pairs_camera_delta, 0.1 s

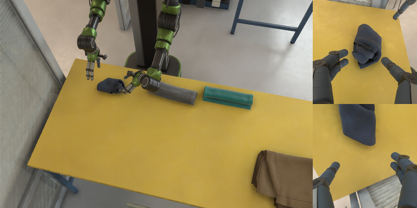R -359 -190 1740, -6 76 64, -23 62 -75, 113, tips 0 -66 145, 12 64 147, -12 65 147. L -184 -116 1725, -74 21 64, 16 -87 47, 73, tips 0 46 146, 12 -44 147, -12 -44 147. Base. Camera 2328, -3 -47 -88

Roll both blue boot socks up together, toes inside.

R: position x=+0 y=+0 z=+0 grip=+1 thumb thumb_x=+0 thumb_y=+0 thumb_z=+0 index index_x=+0 index_y=+0 index_z=+0 middle middle_x=+0 middle_y=+0 middle_z=+0 | L: position x=-9 y=+3 z=+6 rotation rx=+0.0 ry=+1.7 rz=+0.8 grip=+1 thumb thumb_x=+0 thumb_y=+1 thumb_z=+0 index index_x=+0 index_y=+0 index_z=+0 middle middle_x=+0 middle_y=-1 middle_z=+0 | base forward=+0 left=+0 turn_left=+0.0
